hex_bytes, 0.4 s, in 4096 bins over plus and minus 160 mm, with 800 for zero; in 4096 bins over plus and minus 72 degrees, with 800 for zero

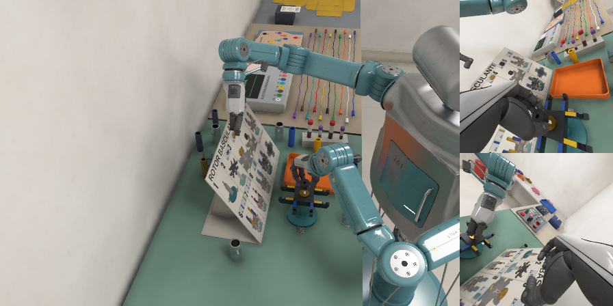R -13 719 878, 1 100 0, -12 0 -99, 24, tips 16 19 106, 17 74 108, 6 44 74. L 178 865 784, 0 100 0, 54 0 -84, 24, tips 15 -28 124, 24 -66 125, 7 -67 125. Base. Camera 1020, -4 68 73, 100 6 0

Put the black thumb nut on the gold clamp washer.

800800800800800800BF48008008008008008008008008008167FD893800800800E82800800800800800800800800800800800800
